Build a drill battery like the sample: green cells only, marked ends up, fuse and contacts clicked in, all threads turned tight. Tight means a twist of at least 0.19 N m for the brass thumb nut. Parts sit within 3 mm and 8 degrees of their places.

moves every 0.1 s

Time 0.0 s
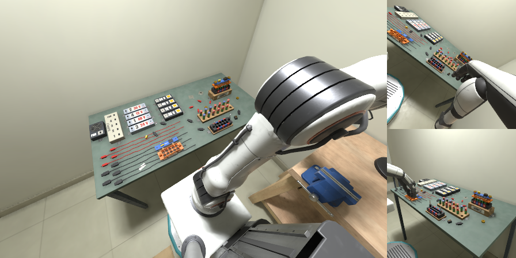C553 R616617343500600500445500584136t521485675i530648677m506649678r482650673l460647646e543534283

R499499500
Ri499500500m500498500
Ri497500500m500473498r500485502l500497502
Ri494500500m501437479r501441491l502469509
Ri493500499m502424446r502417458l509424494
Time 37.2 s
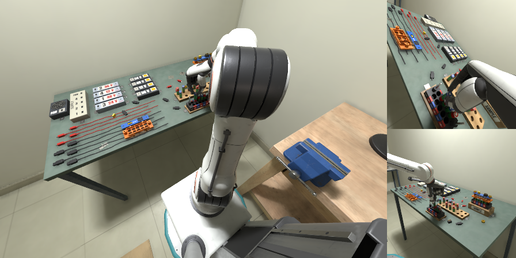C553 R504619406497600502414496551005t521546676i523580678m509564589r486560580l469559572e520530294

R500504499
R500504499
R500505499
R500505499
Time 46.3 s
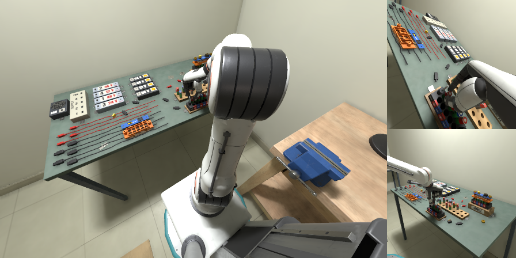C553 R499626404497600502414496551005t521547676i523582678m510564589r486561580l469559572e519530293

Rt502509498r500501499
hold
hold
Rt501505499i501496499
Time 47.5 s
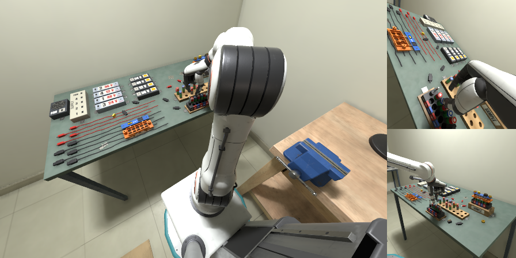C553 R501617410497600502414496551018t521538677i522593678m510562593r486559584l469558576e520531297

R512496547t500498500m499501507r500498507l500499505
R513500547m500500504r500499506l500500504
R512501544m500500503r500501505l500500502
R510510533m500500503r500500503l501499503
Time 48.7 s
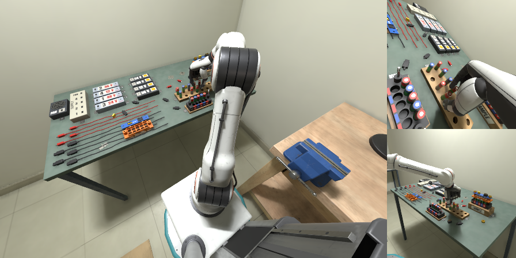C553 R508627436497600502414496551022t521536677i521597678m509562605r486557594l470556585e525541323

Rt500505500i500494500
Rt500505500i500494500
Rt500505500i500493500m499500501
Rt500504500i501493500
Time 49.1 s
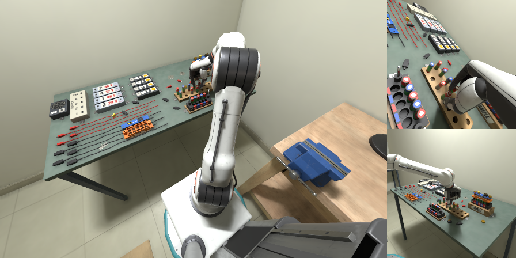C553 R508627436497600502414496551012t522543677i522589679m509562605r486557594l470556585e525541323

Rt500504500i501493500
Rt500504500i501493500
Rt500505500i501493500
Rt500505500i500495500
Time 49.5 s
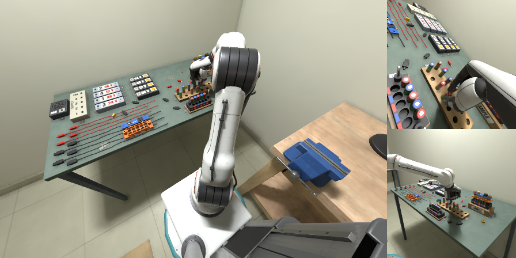C553 R508627436497600502414496551005t522546677i523583679m508562605r486557594l470556585e525541323

Rt500503499i500495498m500500499r500500499
Rt500507497i501492496m501500496r500500497l500500497
R500498498t501510497i502489496m501500495r500500496l501500496
R501487497t501511497m500500495r500500496
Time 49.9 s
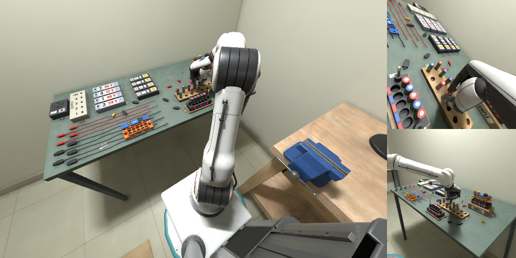C553 R508627436497600502414496551004t521546677i523581678m509562601r486557591l470556581e525541323

R503475494m500500495r500500496l501501496
R508467484m500500496r500500496
R513466472m500500496r500500496l500501497
R517468463m500500496r499501496l500501497
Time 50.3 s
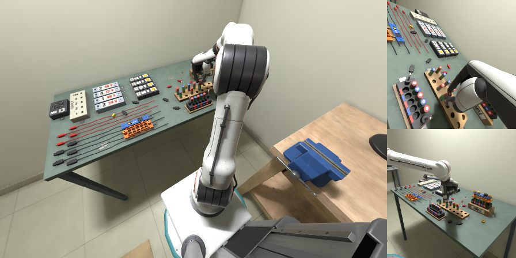C553 R512613428497600503414496551004t521547677i523581678m509562596r486557586l470557577e525537315

R519472460
R518476461m500500496r500501496l500501497
R516480465
R512489473m500501496r500501497l500501497
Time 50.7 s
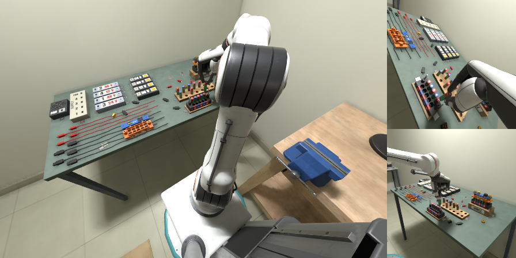C553 R519604412497600504414495552004t521546677i523581678m509563592r486558581l469558574e524532300

R508500483
R504516492t502511497m500501498r499502499
R501528497
R500530499
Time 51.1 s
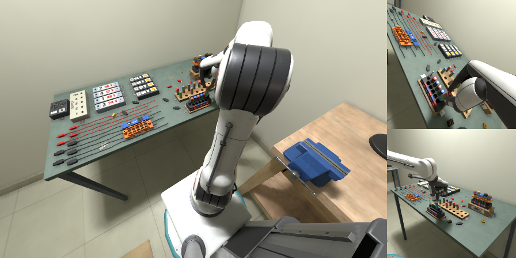C553 R521612409497600503414496551005t521547676i523581678m509564589r486560580l469559572e524531298

R500524499r500502499
R500513499
hold
hold
hold
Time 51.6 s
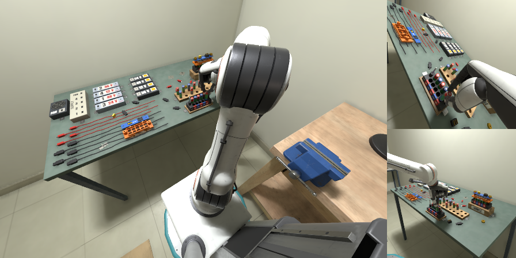C553 R521617409497600502414496551005t521547676i523581678m509564589r486561579l469559572e524531299

R500500500
R501502501
R501503501
R500504500
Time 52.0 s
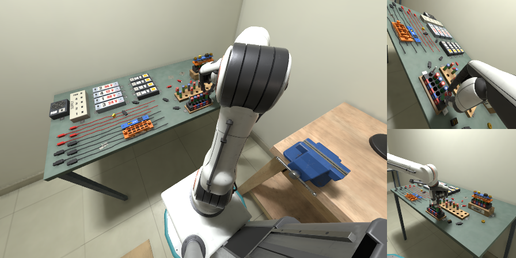C553 R521618410497600502414496551005t521547676i523581678m509564589r486561579l469559572e524532300

R500504499
R500504499
R500504500
R500505500
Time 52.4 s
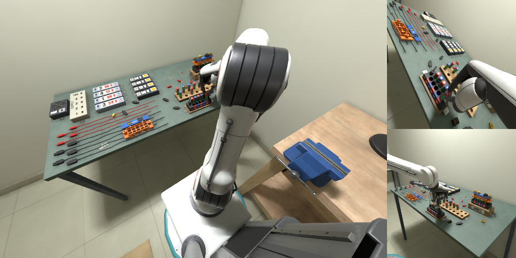C553 R521620410497600502414496551005t521547676i523581678m509564589r486561579l469559572e524532300

R500505499
R500504499
R500503499
hold
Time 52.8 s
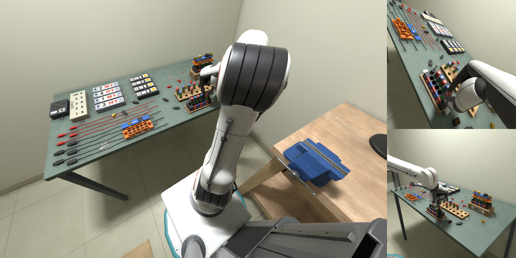C553 R521622410497600502414496551005t521547676i523581678m509564589r486561579l469559572e525532301

R500499499
hold
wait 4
Rt502510497i501491497
R499499499t501505499i500496499
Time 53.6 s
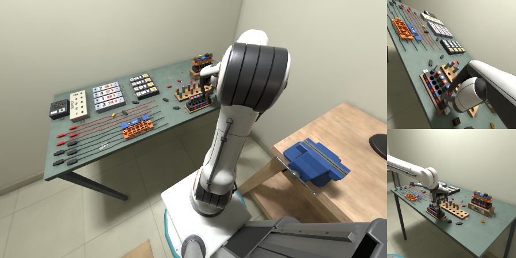C553 R521622410497600502414496551005t522547676i523581678m509564589r486561579l469559572e525532301

Rt500499500i501500500
Ri500501500
R500497500t500498500i500501500
R499488500t500498500i499502500
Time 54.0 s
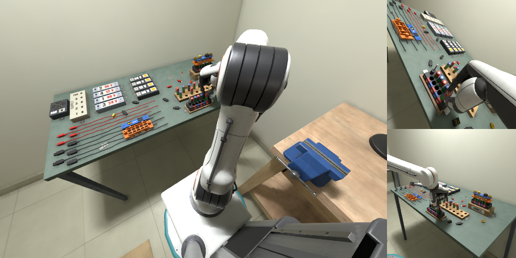C553 R521621410497600502414496551008t521544677i523583679m509564589r486561579l469559572e524532301

R496478500t500497500i499503500
R485476503t500492500i499511500m500501505r500499502l500499502
R473481507t500491500i499513500m500497509r500497509l501497508
R462491510t500495500m500499506r500498506l501498506
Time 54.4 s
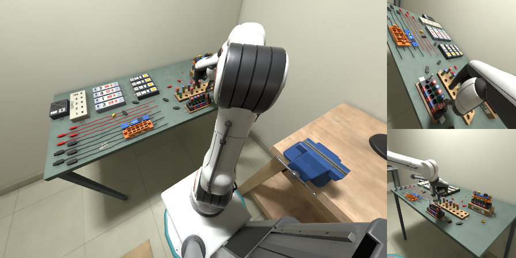C553 R513612412497600502414496551021t521536677i522594679m509562596r486559585l469557577e523531299

R456499511t500499500m499499509l502497505
R453505512m499500508r500498505l501498504
R452506512i500500499r500497505
R453507512m500500503r500498504
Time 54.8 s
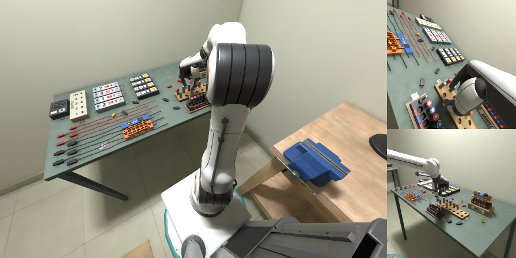C553 R493614417498600501414497551022t521536677i522597678m509562604r486556591l470554582e519532302

R456509511r500500503l500501502
R467517508
R480524505r500501502l500501502
R492525502
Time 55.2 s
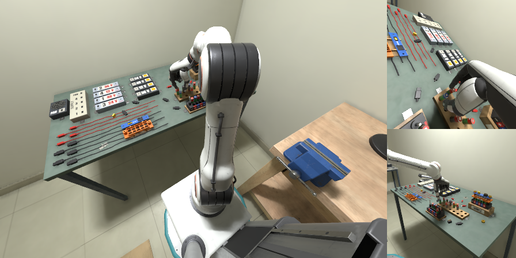C553 R480622421498600501414497551022t521536677i522597678m509562605r486557594l470555584e517534307

R498521499
R501512499
hold
R501499499
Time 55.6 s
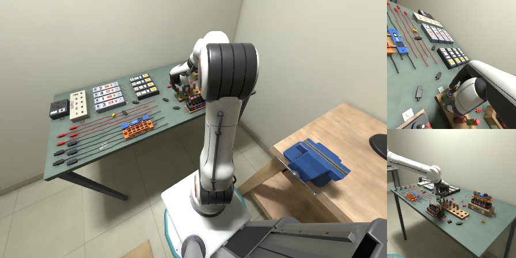C553 R480627421497600502414496551022t521536677i522597678m509562605r486557594l470556585e516534309

hold
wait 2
R501500500t500505500i499496500
R502500500
Rt500505500i500496500
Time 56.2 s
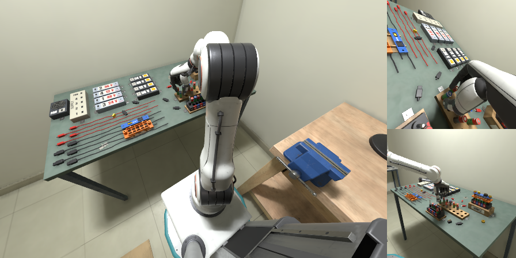C553 R480627421497600502414496551017t521540677i521594678m509562605r486557594l470556585e517534309

Rt500505500i500496500
Rt500504500i500496500
Rt500504500i500496500
Rt500504500i500495500
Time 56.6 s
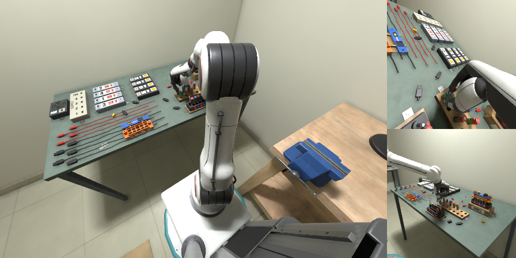C553 R480627421497600502414496551010t522545677i522590678m509562605r486557594l470556585e517534309

Rt500504500i500495500
Rt500505500i501495500
Rt500505500i501495500
Rt500501500i500499500
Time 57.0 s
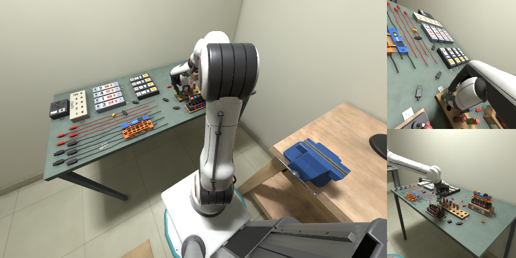C553 R480627421497600502414496551003t522549677i523585679m509562605r486557594l470556585e517534309

Rt500504498i500495498m500500499r500500499l501500499
Rt501508497i501492497m500500495r500500496l501500496
R500498499t501510497i501491497
R500487499m500500495r500500496l501501496
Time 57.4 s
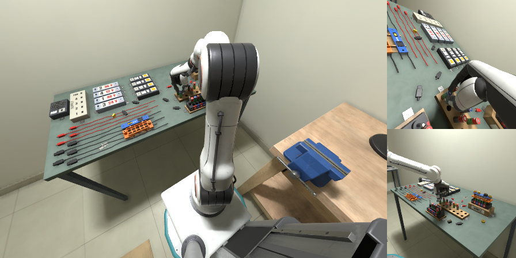C553 R480627421497600502414496551003t522549676i522584678m509562601r486557591l470556581e517534309

R502476499t501510497m500500496r500500496l501501496
R509472496m500500496r500500496
R518477492m500500496r499501496l500501497
R530478488m500500496r499501496l500501497
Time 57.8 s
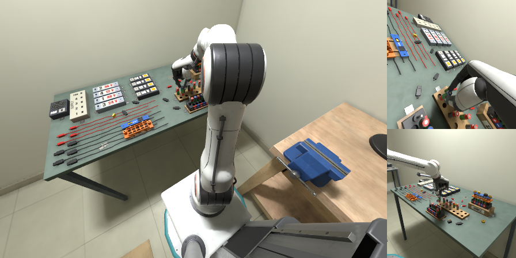C553 R484617419497600503414496551002t522550676i522584678m509563596r486557586l470557577e517533304

R540479484m500500496r500501496l500501497
R545479481m500500496r500501496l500501497
R546480481m500500496
R543481482i501491497m500501497r499502498l500501498
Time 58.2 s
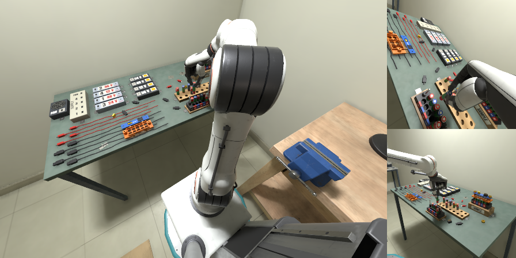C553 R504607411496600504414495551002t522550676i522584678m509563591r486558581l469559573e520531297

R539483484
R530490488
R520501492m500500499r500502499
R510517495
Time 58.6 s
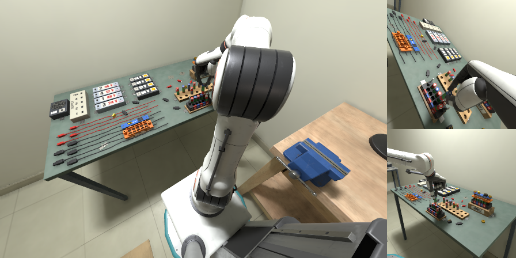C553 R516605407496600503414495551003t522550676i522584678m509564589r486560580l469559572e522530294

R503529498
R500530499
R500524499
R500513499
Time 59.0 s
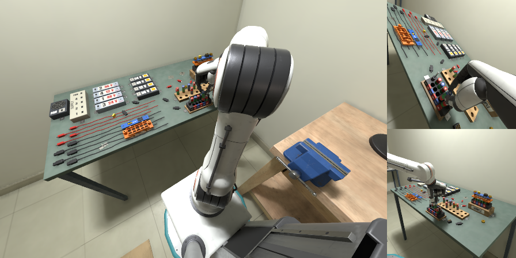C553 R516617406497600502414496551003t522550676i522584678m509564589r486561579l469559572e522530296

hold
hold
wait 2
R500500500
R501502500
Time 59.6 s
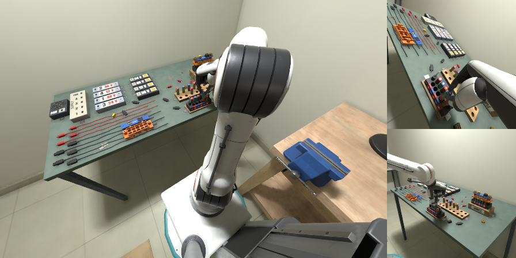C553 R516617407497600502414496551003t522550676i522584678m509564589r486561579l469559572e522530296

R501504500
R500505499
R500504499
R500504499
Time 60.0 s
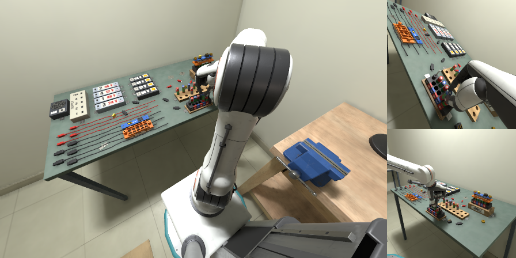C553 R516619407497600502414496551003t522550676i522584678m509564589r486561579l469559572e523531297

R500504499
R500504499
R500504500
R500503500
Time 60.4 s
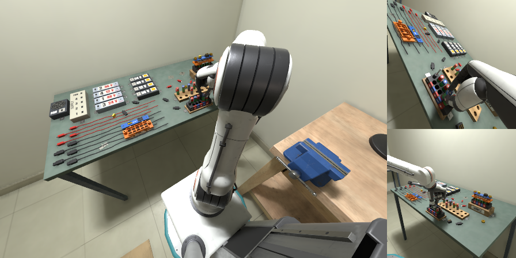C553 R516622407497600502414496551003t522550676i522584678m509564589r486561579l469559572e523531297

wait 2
Rt501507498i501494498
Rt500502499i500498499
Rt500499500i500501500
R500497499t500499500i500501500
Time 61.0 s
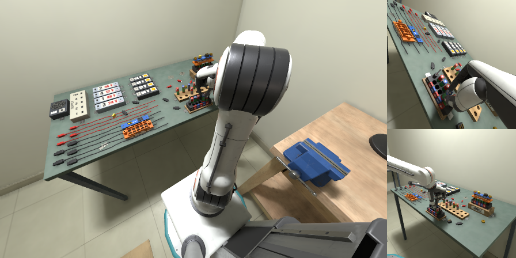C553 R516622407497600502414496551004t522549676i522585678m509564589r486561579l469559572e523531297

R499487500t500498500i500502500
R499477502t500498500i499502500
R496475510t500494500i499505500m500499502r500499502l500499502
R493482520t500490500i499509500m500500503r500496505
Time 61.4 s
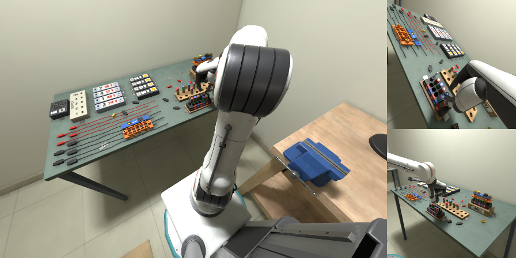C553 R516614409497600503414496551009t521545676i522588678m509563589r486560580l469559572e523531297

R489494531t500491500m500499510r500497508l501497507
R485504540m500499507r500499505l501498505
R483510545i500502500m500497507r500500503l501497505
R483512546m499498506r500500503l501498504
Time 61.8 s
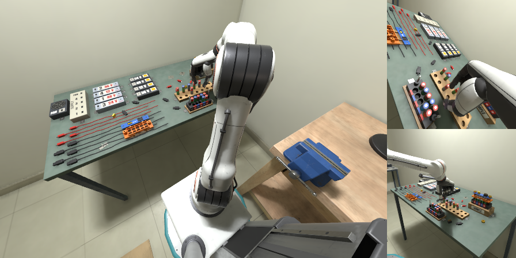C553 R510614425497600501414497551021t521537676i521596678m510561598r486558587l469556579e524536312

R484511544
R485511541r500500503l501500503
R488513533m500501502r500500503
R492515522r500500503l500501502
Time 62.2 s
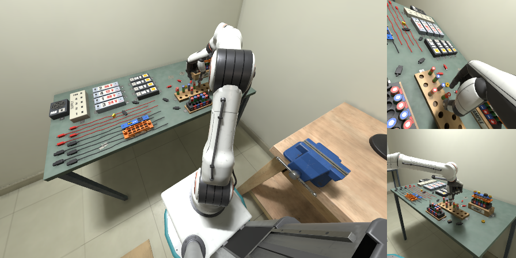C553 R504620442497600500414497551021t521536676i521598678m509560603r486557591l470554583e524544328

R496518510m500502502r500500503
R499519502l500501501
R500512499
Rm500501501
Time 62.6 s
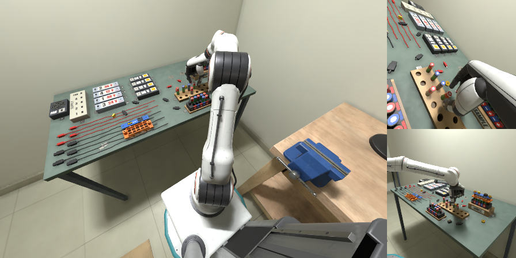C553 R503627445497600502414496551022t521536676i521598678m509561605r486557594l470555585e524547331

hold
hold
hold
R501499498t500502500i500498500
Rt500504500i500496500
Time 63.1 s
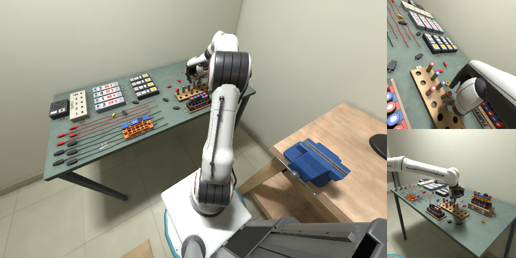C553 R503627445497600502414496551021t521537676i522597678m509562605r486557594l470555585e524546330

R501499499
Rt500504500i500496500
Rt500503500i500496500
Rt500503500i500496500
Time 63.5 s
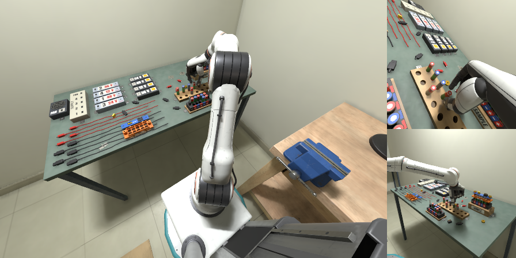C553 R503627445497600502414496551014t521542676i522592678m509562605r486557594l470555585e524546330

Rt500503500i500496500
Rt500503500i500496500
Rt500503500i500495500
Rt500503500i500495500
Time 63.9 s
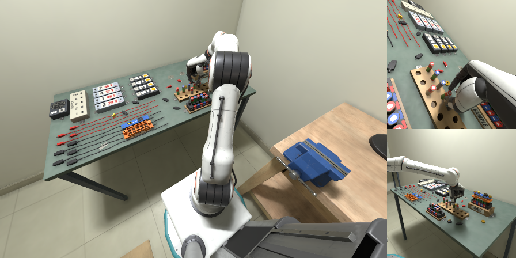C553 R503627445497600502414496551007t522546676i522587678m509562605r486557594l470555585e524546330

Rt499503500i500495500
Rt500503500i501495500
Rt500499500i500499500
R500497499t501503499i501496499m500500499r500500498l500500499
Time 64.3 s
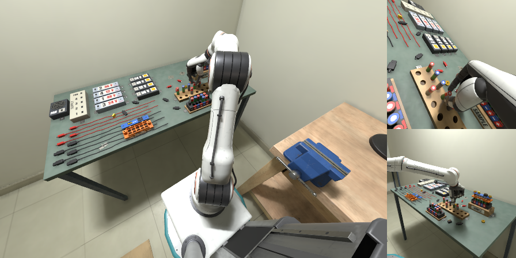C553 R503627445497600502414496551005t521546677i522584679m509562605r486557594l470555585e524546330

R500487499t501508498i501493497m500499495r500500496l501500496
R500474497t501510497i501491497r500500496l501501496
R502463491m500500495r500500496l501501496
R504460483t501510498m500500495r500500496l501501496
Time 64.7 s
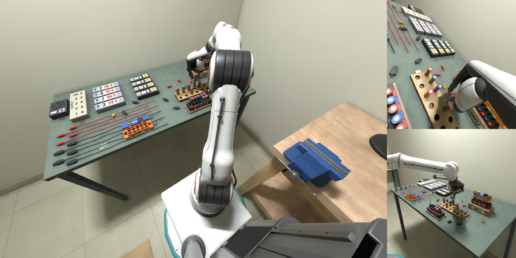C553 R503618444497600503414496551003t522548676i522582678m509562600r486557590l470556580e524545328

R506467469r500500496
R508479456m500500496r500501496l500501497
R510485450i501491497m500500496r499501496l500501497
R511487448
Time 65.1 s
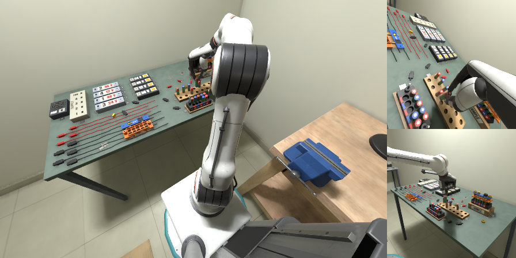C553 R507607425497600504414495552003t521548677i522583678m509562594r486558584l470558575e523535311

R511488448t501509497m500500496r499501496l500501497
R510490451
R507495461m500501497r500502498l500501498
R505503472
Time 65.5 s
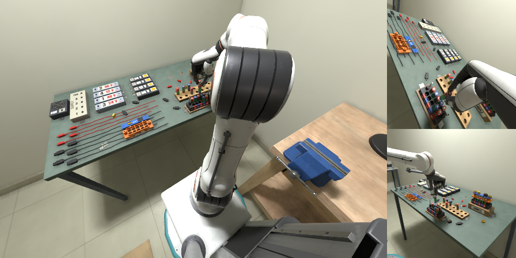C553 R511603406497600504415495552003t521548676i522582678m509563591r486559581l469559573e521530293

R503518485m500502498r500502499
R501529494
R500532499
R500526500
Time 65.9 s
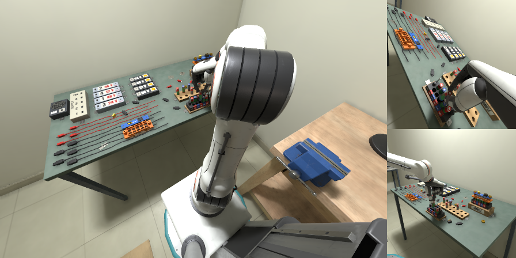C553 R511615404497600502414496551004t521548676i522582678m509565589r486560580l469559572e521530292

R500514499
R500503499
hold
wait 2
R501500500
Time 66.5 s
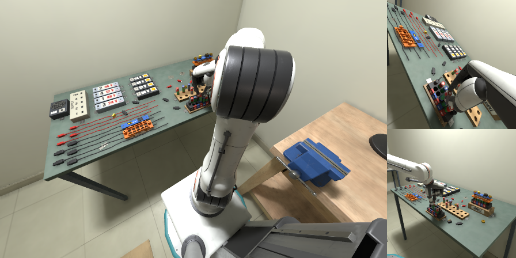C553 R511617404497600502414496551004t521548676i522582678m509565589r486560580l469559572e521530293

R501501501
R501503501
R500504500
R500505499
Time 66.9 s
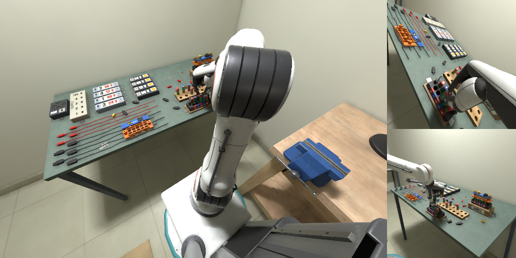C553 R512619404497600502414496551004t521548676i522582678m509565589r486560580l469559572e521530294

R500504499
R500504499
R500504499
R500505499
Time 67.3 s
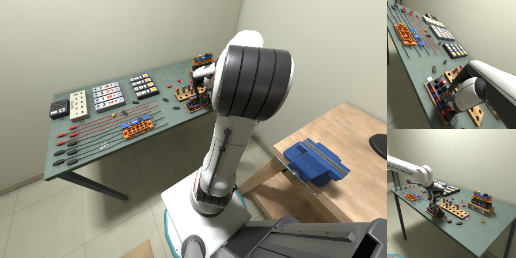C553 R512621404497600502414496551004t521548676i522582678m509565589r486560580l469559572e521530294

R500504499
hold
R500500500
hold
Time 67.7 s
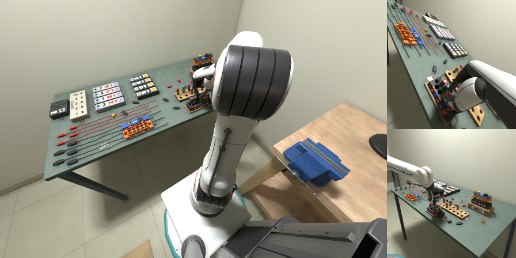C553 R512622404497600502414496551004t521548676i522582678m509565589r486560580l469559572e521530294

hold
R500499499
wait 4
Rt502509498i501493498
Rt501504499i501497499
